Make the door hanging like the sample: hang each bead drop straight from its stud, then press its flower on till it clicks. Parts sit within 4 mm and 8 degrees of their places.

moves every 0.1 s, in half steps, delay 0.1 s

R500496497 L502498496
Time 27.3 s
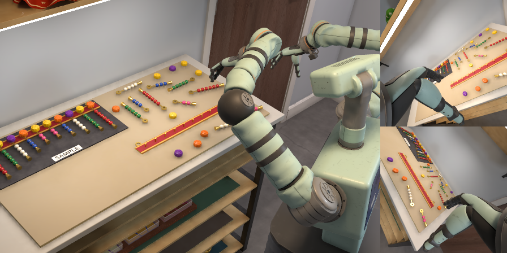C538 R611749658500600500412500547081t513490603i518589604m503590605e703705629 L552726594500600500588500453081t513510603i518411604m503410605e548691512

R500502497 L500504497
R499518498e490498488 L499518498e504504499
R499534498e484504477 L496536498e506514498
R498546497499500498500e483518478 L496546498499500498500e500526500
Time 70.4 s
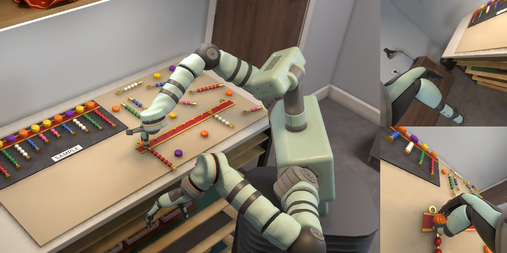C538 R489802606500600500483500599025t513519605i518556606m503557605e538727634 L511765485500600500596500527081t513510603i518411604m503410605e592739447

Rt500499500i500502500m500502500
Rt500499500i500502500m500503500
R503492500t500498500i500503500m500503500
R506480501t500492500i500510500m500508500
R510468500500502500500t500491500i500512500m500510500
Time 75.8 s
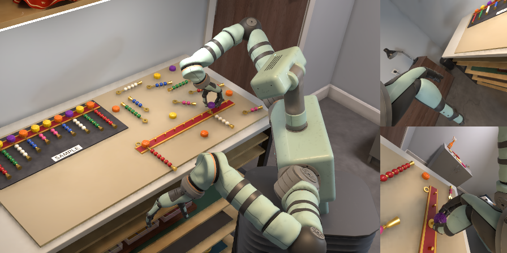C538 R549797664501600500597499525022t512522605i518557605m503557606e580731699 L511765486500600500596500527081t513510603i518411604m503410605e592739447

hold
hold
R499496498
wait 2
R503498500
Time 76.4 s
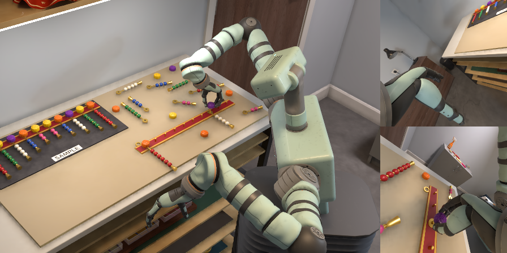C538 R548796664501600500597499525022t512522605i518557605m503557606e579731698 L511765486500600500596500527081t513510603i518411604m503410605e592739447

hold
R503500500
R501510502t501511497
R498518501
R501514502
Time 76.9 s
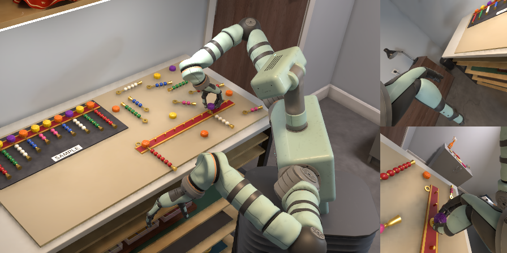C538 R548799664501600500597499525022t513522604i518557605m503557606e578732698 L511765486500600500596500527081t513510603i518411604m503410605e592739447

R505506503
R507502502
R506500498
R503502498
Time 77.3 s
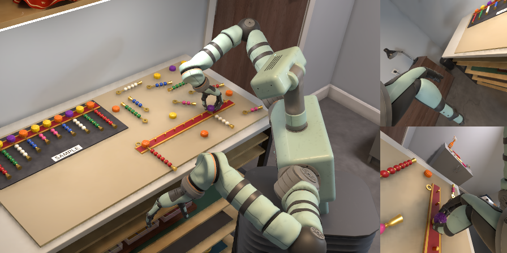C538 R549800664500600500597500525022t513522604i518557605m503557605e579732699 L511765486500600500596500527081t513510603i518411604m503410605e592739447

R500504500
hold
hold
hold
R503500500t500505499i500497500m500497499
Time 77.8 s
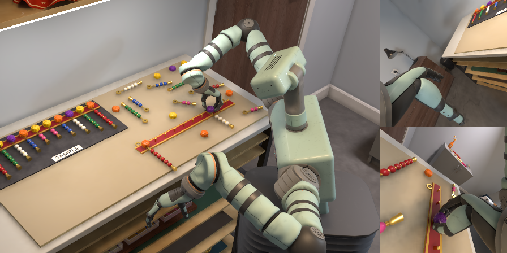C538 R548801664501600500597499525022t513522604i518557605m503557606e578732699 L511765486500600500596500527081t513510603i518411604m503410605e592739447

R501504502t500499500i500499500m500499500
R501504502i500501500m500501500
R503500500t500499500i500502500m500502500
R503496500t500499500i500503500m500503500
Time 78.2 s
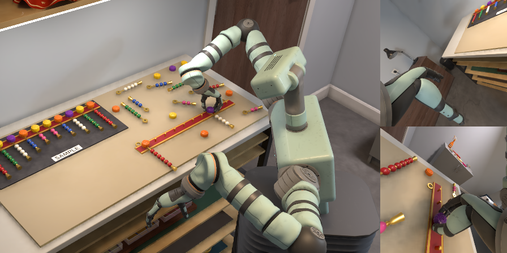C538 R548802664501600500597499525026t513520605i518558605m503558606e578733699 L511765486500600500596500527081t513510603i518411604m503410605e592739447

R503490500t500498500i500503500m500503500
R500478500t500494500i500506500m500506500
R496466498i500504500
R479472493
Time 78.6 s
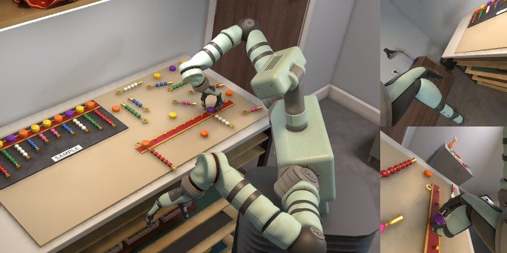C538 R548799664500600500597500525033t513517605i518563605m503563606e578732699 L511765486500600500596500527081t513510603i518411604m503410605e592739447

R464486490
R474502493
R493512498
R501514502
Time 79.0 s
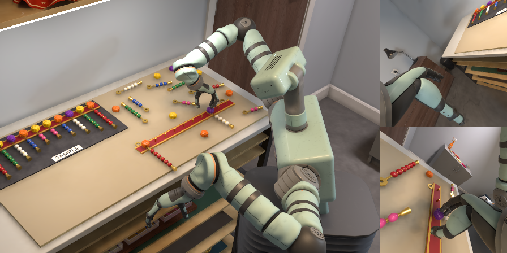C538 R542798663501600500597499525038t513514605i518564605m503565605e574730696 L511765486500600500596500527081t513510603i518411604m503410605e592739447

R504516502500500503500m501500500
R502520503
R500524503i499502501
Rm500503502
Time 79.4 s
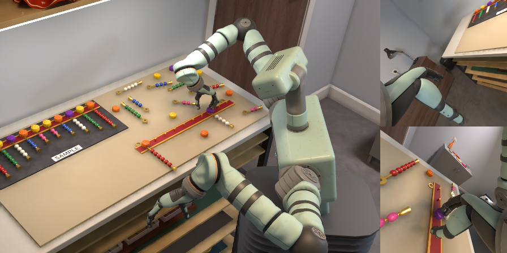C538 R543799662501600501597499525036t513514605i519562604m504563604e573730696 L512765485500600500596500527081t513510603i518411604m503410605e592739447

Ri498503502
Ri498504502
R501518504m499503502
R501502504i497504502m499503502
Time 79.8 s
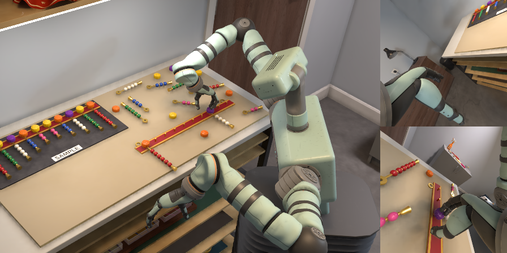C538 R543799662502600501597498525037t513514605i519563605m504564604e572730695 L511766485500600500596500527081t513510603i518411604m503410605e592739448

R507486505m499503502
R526484507m500503502
R544492511i500499500m501500500
R535506508i501498499m501498499
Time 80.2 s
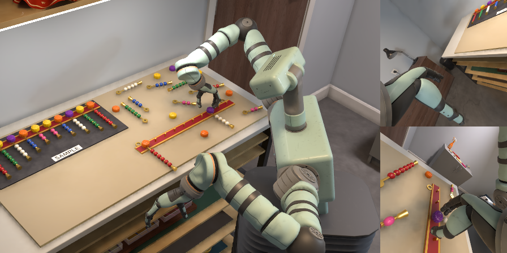C538 R547797664500600500597500525040t513514605i516567606m503567607e579732698 L511765486500600500596500527081t513510603i518411604m503410605e592739447

R512518503i502498499
R500522500m500499499
R498518501
R501508502
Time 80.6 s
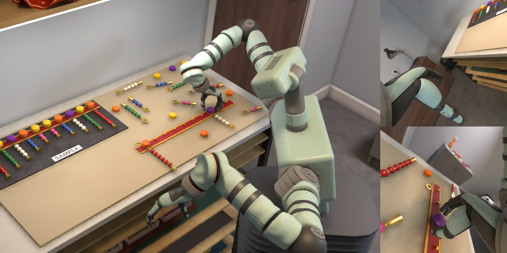C538 R548802664500600500597500525038t513514605i518565605m504565605e578733699 L511765486500600500596500527081t513510603i518411604m503410605e592739447

hold
hold
hold
Rt500503500i500497500m500497500
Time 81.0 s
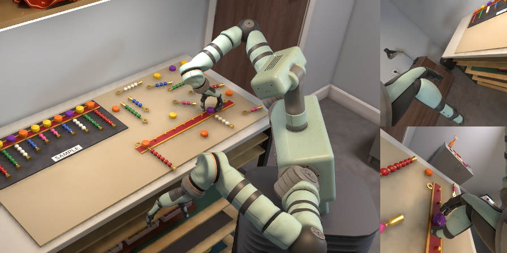C538 R549802664500600500597500525038t513514605i518565605m504565605e578733699 L511765486500600500596500527081t513510603i518411604m503410605e592739447

Rt500505500i500495500m500495500
Ri500495500
R503498500t500504500i500494500m500495500
Rt500504500i500494500m500495500
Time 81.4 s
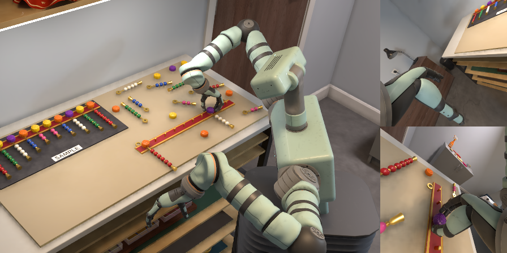C538 R548802664500600500597500525030t513518605i518560605m504560605e578733699 L511765486500600500596500527081t513510603i518411604m503410605e592739447

Rt500504500i500494500m500495500
Rt500504500i500499500m500498500
Rt500503499i499497499
Rt500507498i499494498m500498499
Rt501511497i499492497m500497498
Ri500492498
R502494499m500497499
R502492499
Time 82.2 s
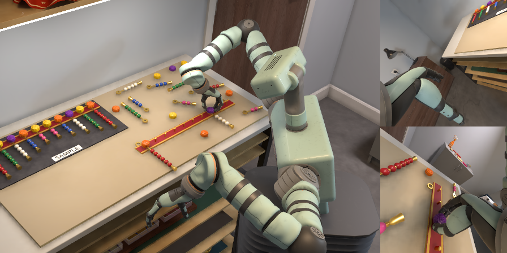C538 R548802664500600500597500525023t513521604i518556605m504557605e578733699 L511765486500600500596500527081t513510603i518411604m503410605e592739447

Rt500509498
Rm500496499
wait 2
R502496499t500505499i500496499m500498499
R502498499t500501500i500501500m500501500
Rt500499500
Rt500498500i500501500m500502500
R503496500t500498500i500502500m500502500
R501492502t500497500i500503500m500503500
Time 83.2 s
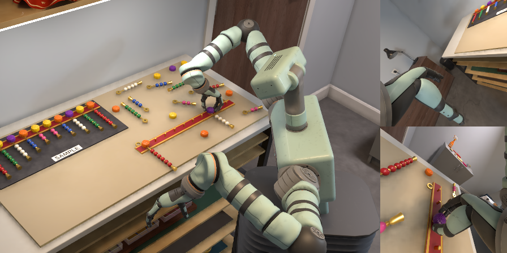C538 R548802664500600500597500525027t513519604i518559606m503560605e578733699 L511765486500600500596500527081t513510603i518411604m503410605e592739447

R500476503500498500500
R495462507500492500500i500503500
R479460519500476500500
R462464533500460500500i499501500
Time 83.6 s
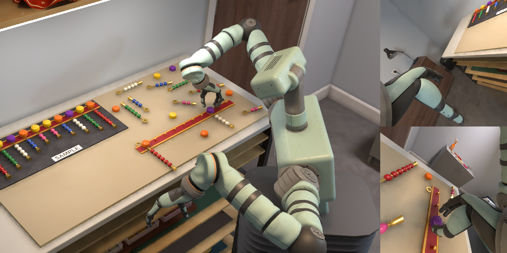C538 R546795666500600500594500534032t513517604i518562606m503562605e579731698 L511765486500600500596500527081t513510603i518411604m503410605e592739447

R448470544500446500500
R439476552502436499500
R436480554503432500500e488488489
R436484554501432502500e494500499
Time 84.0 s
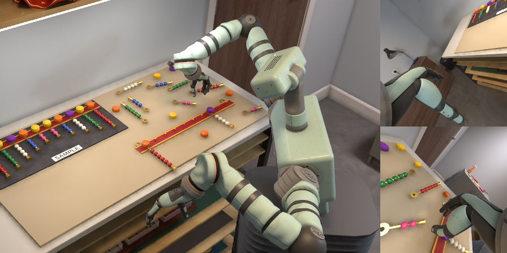C538 R533790677501600500570500572033t513517604i518562606m503562605e577726695 L511765486500600500596500527081t513510603i518411604m503410605e592739447

R437492556501432502500e498508504
R437496556501432502500
R437502556501432502500
R434504555500432503500
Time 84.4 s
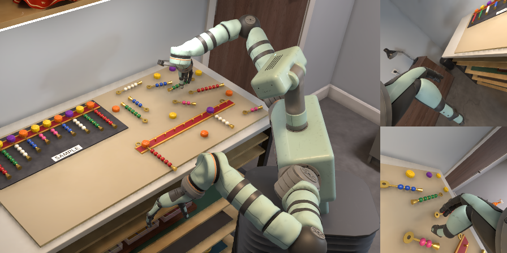C538 R518789689501600500525500597033t513517604i518562606m503562605e578728697 L511765486500600500596500527081t513510603i518411604m503410605e592739447

R436510554500432503500
R438514554501432502500
R443514551501438502500e508528517
R450516543501448504500
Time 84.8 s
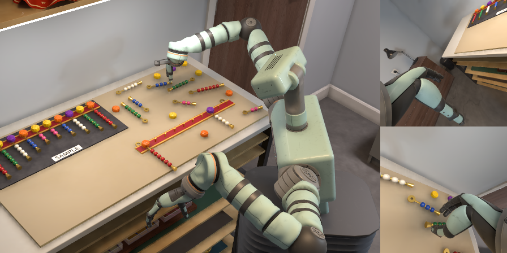C538 R504792701502600500476500597033t513517604i518562606m503562605e580733700 L511765486500600500596500527081t513510603i518411604m503410605e592739447

R464518532500460503500
R476518522500472503500
R489510512500484503500
hold
